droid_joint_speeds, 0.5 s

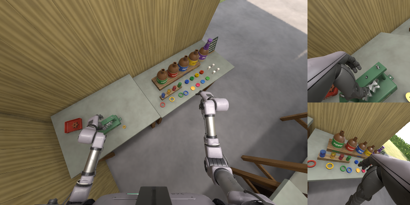R joints 5 15 100 13 -68 3, 514 -351 219, 0 0 -100, 100 0 0, 96, tips 15 -12 123, 26 105 124, 5 106 125, -16 106 122, -40 102 103. L joints -25 20 113 -4 -54 44, 360 388 175, 7 -6 -100, -89 -46 -3, 52, tips 14 -13 124, 23 -80 126, 5 -80 126, -14 -81 122, -35 -80 110. Torso joints 706. Base. Camera 216 0 954, 36 0 -93, 0 -100 0

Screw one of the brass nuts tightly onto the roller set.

[0.00, 0.00, 0.00, 0.00, 0.00, 0.00, 0.00, 0.000, 0.000, 0.000, 0.000, 0.000, 0.000, 0.000, 0.000, 0.000, 0.000, 0.000, 0.000, 0.000, 0.000, 0.000, -0.01, 0.09, 0.26, 0.97, -0.07, -1.58, 0.44, 0.002, -0.001, 0.000, 0.000, 0.000, 0.000, 0.000, 0.000, 0.000, 0.000, 0.000, 0.000, 0.000, 0.000, 0.000, 0.000, 0.000, 0.000, 0.000]
